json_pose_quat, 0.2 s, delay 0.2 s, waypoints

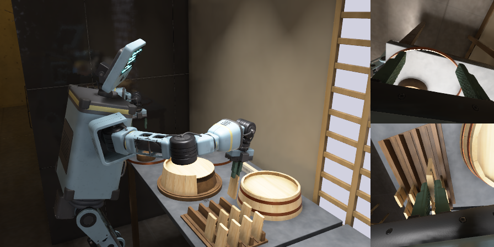R 466 -491 208, -17 1 -98, 98 -2 -17, 10. L 371 500 131, 0 -2 -100, 100 2 0, 88. Base. Camera -301 -1572 884, 42 85 -32, 89 -45 -1
{"right": {"position": [0.466, -0.491, 0.208], "rotation": [0.064, -0.712, -0.696, 0.060], "gripper": 0.010}, "left": {"position": [0.371, 0.500, 0.131], "rotation": [0.005, 0.701, 0.714, -0.007], "gripper": 0.088}, "base": [0.000, 0.000, 0.000]}

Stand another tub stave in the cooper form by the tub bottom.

{"right": {"position": [0.455, -0.330, 0.244], "rotation": [0.069, -0.862, -0.500, 0.038], "gripper": 0.000}, "left": {"position": [0.372, 0.500, 0.131]}, "base": [-0.001, 0.000, 0.000]}
